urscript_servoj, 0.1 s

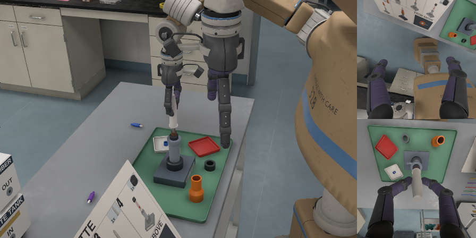R joints 122 26 -120 93 -74 27 85, 426 -252 242, 0 0 -100, 36 93 0, 16, tips 0 -16 146, 0 17 146. L joints 163 -2 -146 79 -59 80 -115, 369 177 481, 0 0 -100, 0 -100 0, 126, tips 0 75 146, 0 -74 147. Torso joints 586. Base. Camera 471 767 848, -5 -85 -53, -100 7 -2
servoj([2.1206, 0.4526, -2.0859, 1.6196, -1.2834, 0.4670, 1.4785]) # right
rq_move(222) # right
set_thumb([0.000, -0.016, 0.146]) # right
set_index([0.000, 0.017, 0.146]) # right
servoj([2.8378, -0.0348, -2.5541, 1.3789, -1.0243, 1.4034, -2.0158]) # left
rq_move(0) # left
set_thumb([0.000, 0.075, 0.146]) # left
set_index([0.000, -0.074, 0.147]) # left
set_torso([0.586])
set_base([0.000, 0.000, 0.0000])

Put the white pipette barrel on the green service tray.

servoj([2.1839, 0.4324, -2.1224, 1.6068, -1.2776, 0.5327, 1.4698]) # right
rq_move(251) # right
set_thumb([0.000, -0.004, 0.141]) # right
set_index([0.000, -0.001, 0.138]) # right
servoj([2.8368, -0.0337, -2.5526, 1.3798, -1.0247, 1.4014, -2.0149]) # left
